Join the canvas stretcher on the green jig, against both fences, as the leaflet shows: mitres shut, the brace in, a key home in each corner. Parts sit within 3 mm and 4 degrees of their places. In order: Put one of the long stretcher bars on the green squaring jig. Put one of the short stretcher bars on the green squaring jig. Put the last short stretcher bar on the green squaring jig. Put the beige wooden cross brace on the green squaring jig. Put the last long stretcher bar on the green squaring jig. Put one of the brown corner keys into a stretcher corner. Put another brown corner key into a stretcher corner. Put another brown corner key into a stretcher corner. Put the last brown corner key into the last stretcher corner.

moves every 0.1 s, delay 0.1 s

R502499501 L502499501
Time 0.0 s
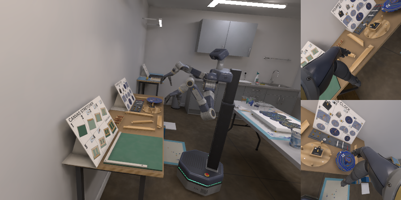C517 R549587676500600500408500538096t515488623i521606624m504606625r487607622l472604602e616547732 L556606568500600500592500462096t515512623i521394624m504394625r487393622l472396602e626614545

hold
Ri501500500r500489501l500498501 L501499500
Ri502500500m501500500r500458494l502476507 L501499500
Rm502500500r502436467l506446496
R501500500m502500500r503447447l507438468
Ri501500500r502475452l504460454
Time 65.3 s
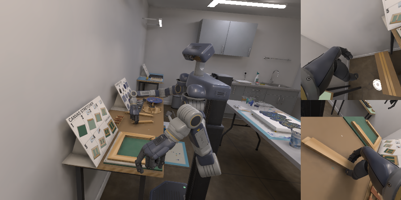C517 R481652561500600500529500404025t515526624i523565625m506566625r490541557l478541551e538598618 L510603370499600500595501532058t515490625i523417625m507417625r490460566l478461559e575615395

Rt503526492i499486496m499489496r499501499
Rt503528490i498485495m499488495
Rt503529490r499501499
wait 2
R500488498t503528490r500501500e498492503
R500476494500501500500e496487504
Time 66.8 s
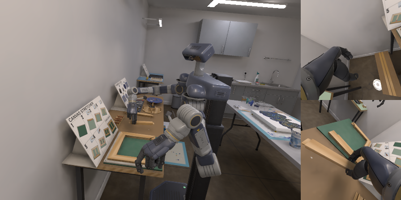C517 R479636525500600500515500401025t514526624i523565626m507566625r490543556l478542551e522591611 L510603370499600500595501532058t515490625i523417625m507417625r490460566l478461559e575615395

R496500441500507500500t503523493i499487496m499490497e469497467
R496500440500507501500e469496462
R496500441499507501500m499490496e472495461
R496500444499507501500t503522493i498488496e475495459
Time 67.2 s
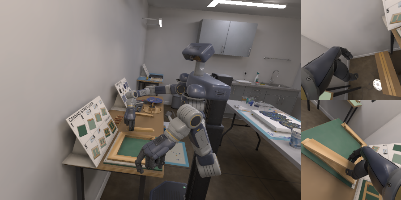C517 R479636498500600500505500400025t515526624i524565626m506566625r490543556l478542551e509589596 L510603370499600500595501532058t515490625i523417625m507417625r490460566l478461559e575615395

R496501448499506501500m500491496e479496459
R496503452499506501500e483497460
R497509461500505501500e488500465
R498514471500504500500t503524492i498487496m499490496e493504472
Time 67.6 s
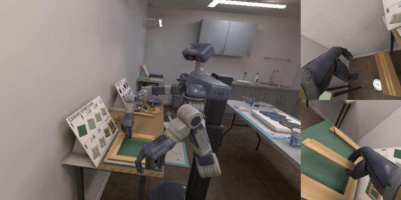C517 R478637476500600500496500400025t515526624i524565626m506566625r490543556l478542551e501587578 L510603370499600500595501532058t515490625i523417625m507417625r490460566l478461559e575615395

R499516485e498507484
R500514496
R500509502t503525492i498486496m500489496
R501503502i498486495
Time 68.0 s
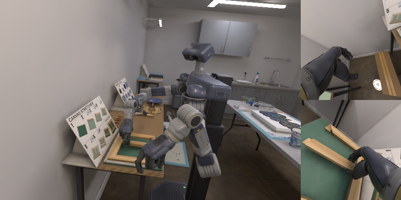C517 R477643470500600500493500400025t515526624i524565626m506566625r490543556l478542551e499589570 L510603370499600500595501532058t515490625i523417625m507417625r490460566l478461559e575615395

hold
R501500500
hold
hold
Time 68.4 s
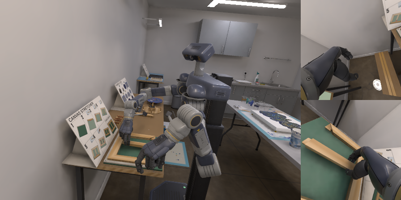C517 R477644470500600500493500400025t515526624i523565625m506566625r490543556l478542551e500590570 L510603370499600500595501532058t515490625i523417625m507417625r490460566l478461559e575615395

Rt503526491
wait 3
R501506502
R500513503
R499514504
R498510503
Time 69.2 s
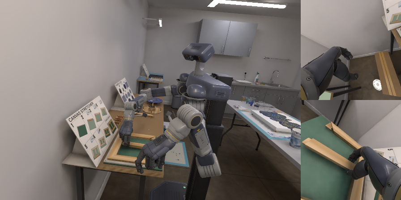C517 R477647470500600500493500400024t515526624i523565625m506566625r490543556l478542551e500591570 L510603370499600500595501532058t515490625i523417625m507417625r490460566l478461559e575615395

R497505502
R496501501
R495500501
R494499501
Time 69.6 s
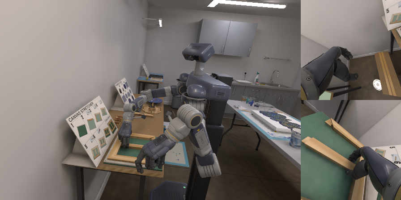C517 R475650471500600500493500400024t515526624i523565625m506566625r490543556l478542551e501593570 L510603370499600500595501532058t515490625i523417625m507417625r490460566l478461559e575615395

R494499502
R492499502500500501500t501527491
R495500501
R497500501
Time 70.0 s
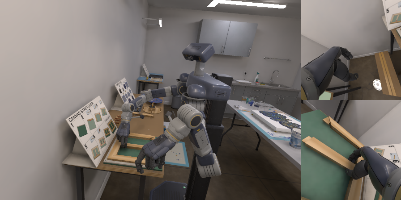C517 R472650471500600500494500400024t515526624i523565625m506565625r490543556l478542551e501593569 L510603370499600500595501532058t515490625i523417625m507417625r490460566l478461559e575615395

R497499501
hold
R497500501t501526492
hold
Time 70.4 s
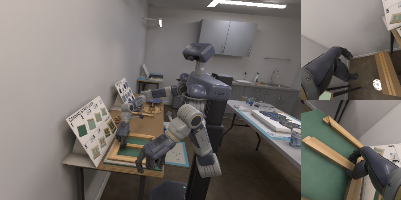C517 R472650471500600500494500400024t516526624i524565625m506565625r490543556l478542551e501593568 L510603370499600500595501532058t515490625i523417625m507417625r490460566l478461559e575615395

hold
R497499501t500520494i499490497m499492497
Rt500507498i500497499m500497499e499496500
R497498501t500499500i500501500m500501500
R497497502t500498500i499502500m500502500
R499494501t499497500i499503500m500503500
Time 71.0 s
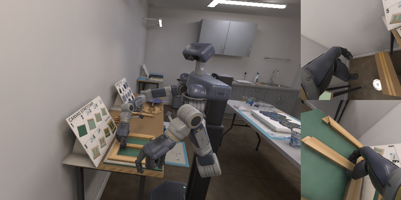C517 R471650471500600500494500400027t517524624i524566625m506566625r490543556l478542551e500592568 L510603370499600500595501532058t515490625i523417625m507417625r490460566l478461559e574615395

R501490502t499497500i500504500m500504500
R503483505t499489500i500512500m500512500r500498503l500500503
R503476511t499484500i500518500m500518500r500497504l500499503
R503474526r500498507l501498506e503488525
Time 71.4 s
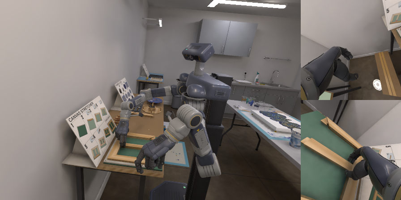C517 R471645472500600500494500400037t516520625i524571625m506571625r490543556l478542551e500591570 L510603370499600500595501532058t515490625i523417625m507417625r490460566l478461559e575615395

R504477541t500492500m500509500r500500504e508490536
R505485553500501500500t500498500r500500503l500500503e515497543
R505492557r500500502l500500502e521502545
R505497559r500500502l500500502e525504543
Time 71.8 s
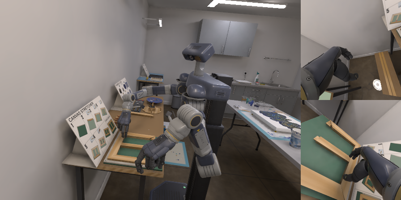C517 R471636488499600500493500400065t515506625i523586625m506586625r490541563l478540557e503587585 L510603370499600500595501532058t515490625i523417625m507417625r490460566l478461559e575615395

R506499560r500500502l501499502e529505541
R506500560r500500502e532505538
R506500560500501499500e533504534
R505500561e534505530
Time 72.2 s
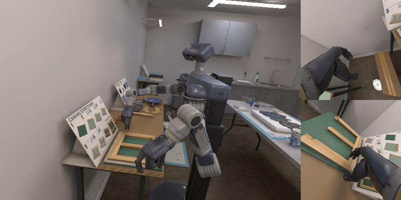C517 R472635513499600499492499400065t515507625i523586625m506587625r490541565l479539559e515589604 L510603370499600500595501532058t515490625i523417625m507417625r490460566l478461559e575615395

R506500561e535504527
R505500560e533501523
R505500560501501500500e532499520
R505500560e531499517
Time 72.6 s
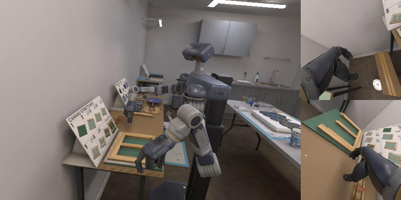C517 R473635540499600499492499400065t515507625i523586625m506587625r490541566l479539560e530591617 L510603370499600500595501532058t515490625i523417625m507417625r490460566l478461559e575615395

R506500560e528500513
R506500560e525499511
R505500560e521497509
R504499560500501500500e517496507
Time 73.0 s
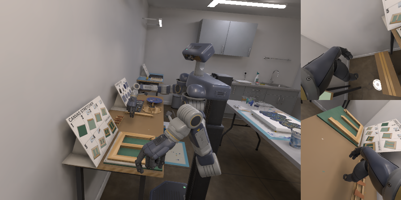C517 R474636566499600499491499400065t515507625i523586625m506587625r490541566l479539560e543591624 L510603370499600500595501532058t515490625i523417625m507417625r490460566l478461559e575615395

R505500560e513496505
R506502558501501499500e510495504
R505505554e505494503
R504511548e501497501
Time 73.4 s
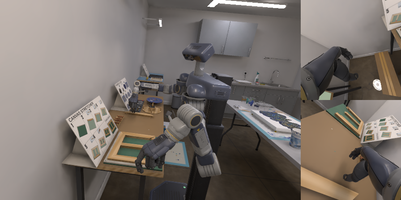C517 R475636592499600499489499401065t515507625i523586625m506587625r490541566l479539560e550589627 L510603370499600500595501532058t515490625i523417625m507417625r490460566l478461559e574615395

R504516540
R503517524
R501514510
R501509503
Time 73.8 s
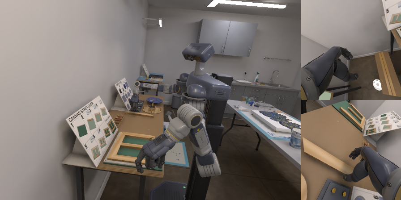C517 R476642609500600499489499401065t515507625i523586625m506587625r490541566l479539560e550590626 L510603371499600500595501532058t515490625i523417625m507417625r490460566l478461559e574615395

hold
R501500500
hold
hold
R500509498500501501500t500508500i500491500m500492500
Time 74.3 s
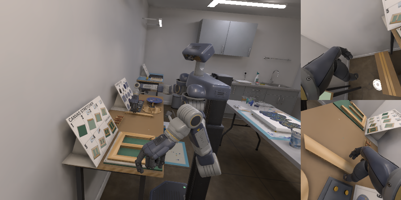C517 R476644610500600500489500401065t515507625i523586625m506587625r490541566l479539560e550591626 L510603370499600500595501532058t515490625i523417625m507417625r490460566l478461559e575615395

R499518497t500511500i500488500m500488500
R500517498t500511500i500488500m500488500
R500511499t500510500i500489500m500488500
R501506499t500509500i500495500m500495500
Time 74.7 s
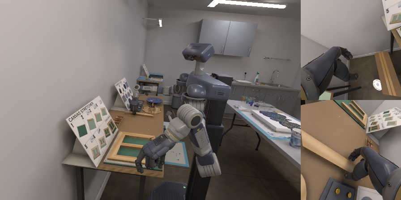C517 R475650609499600500488500401045t515516625i523576625m506576625r490541566l479539560e550594625 L510603371499600500595501532058t515490625i523417625m507417625r490460566l478461559e575615395

Rt500503500i500495500m500495500
Rt501507498i500497499m500498499
R501501500t502523494i499489498m499490497r500500498l500500498
Rt504537487i498483495m499484494r500500497l501500497
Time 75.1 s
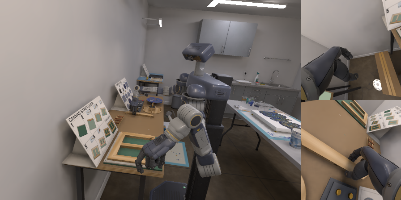C517 R475652609499600500488500401037t515519624i524571625m506571625r490541566l479539560e550595625 L510603370499600500595501532058t515490625i523417625m507417625r490460566l478461559e575615395

Rt504539486i498481494m499482493
Rt504539485i498479493m500480492r500500497l501501497
Rt504537486i498480494m500481493r500500497
Rt504535488i498481495m499483494l500500498
Rt503531490i498483496m499485495r500500497l500500498
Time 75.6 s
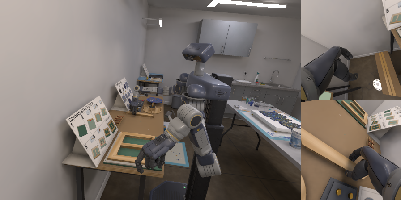C517 R475652609499600500488500401034t515521624i524570625m507570625r490540561l479540556e550595625 L510603370499600500595501532058t515490625i523417625m507417625r490460566l478461559e574615395

Rt503527492i498485497m499486496l500500498
R501500500t502523494i498488497m500488497r500501497l500501498
Rt502520495i499489497m500490497l500501498
Rt502516497i499491498m500492498r500501498l500501498
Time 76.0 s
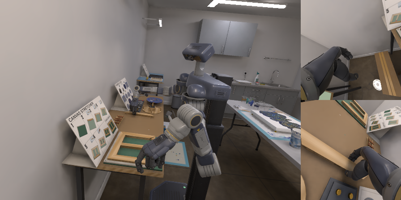C517 R475652609499600500488500401034t515521624i524570626m506570625r490540559l479540553e550595625 L510603370499600500595501532058t515490625i523417625m507417625r490460566l478461559e574615395

Rt501515497i499492498m499493498r500501498
Rl500501499
R501498500t502520496i499490498m499491497r500501499
R502488498t502524494i499488497m500489496r499501500e500491504
R503476494500498500500t503526493m500488496
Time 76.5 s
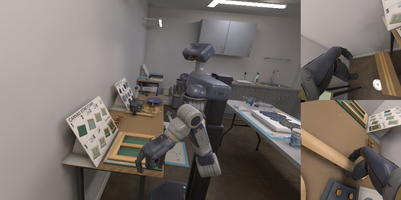C517 R476651609499600500488500401035t515520624i523570626m506570625r490542556l478542551e550595625 L510603370499600500595501532058t515490625i523417625m507417625r490460566l478461559e575615395

R507468482500494500500i499487497
R510466467500490500500t502525493
R514474456500487500500e500494502
R516485448500485500500t502523494i498488497m500489496e497497500
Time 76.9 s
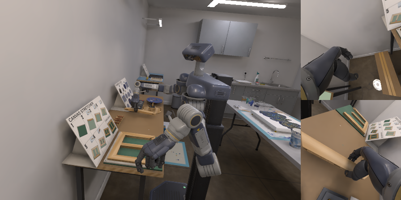C517 R479638599499600500499500400035t515521624i524570626m506570625r489542556l478542551e551590627 L510603371499600500595501532058t515490625i523417625m507417625r490460566l478461559e575615395

R517493444500483499500e492500498
R517497442499482499500e487503496
R518500441499482500500t502522495m499490497e484506494
R518500441499482500500e480505492
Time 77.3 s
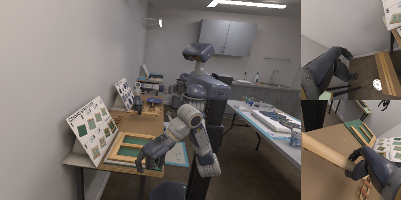C517 R487635574499600500525500403035t516520624i523570626m507570625r489542556l478542551e549590626 L510603370499600500595501532058t515490625i523417625m507417625r490460566l478461559e575615395

R519499442499483500500e474504489
R519499442500483500500e470503486
R518499442500482500500e465503482
R518500442499482500500e461502477
